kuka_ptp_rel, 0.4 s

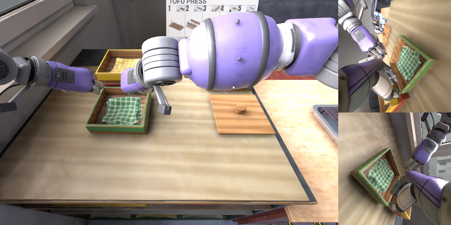R joints 128 20 -100 108 47 -56 6, 554 79 123, 63 -19 -76, 13 98 -13, 19, tips 15 30 125, 24 64 125, 7 64 125, -10 40 66. L joints 121 75 -92 114 88 -38 -63, 557 257 123, 64 16 -75, -9 99 13, 20, tips 14 -29 124, 24 -64 125, 6 -64 125, -10 -40 66. Torso joints 299. Base. Head 0 50. Camera 196 0 436, 64 0 -77, 0 -100 0

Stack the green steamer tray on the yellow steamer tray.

R: PTP_REL {A1 -3.04, A2 -0.12, A3 -1.93, A4 2.46, A5 -6.13, A6 -0.98, A7 4.29}
R: GRIP(18.8)
L: PTP_REL {A1 -3.36, A2 1.67, A3 -1.65, A4 2.32, A5 -4.29, A6 3.95, A7 1.73}
L: GRIP(19.4)
SET_torso({t1 1.3})
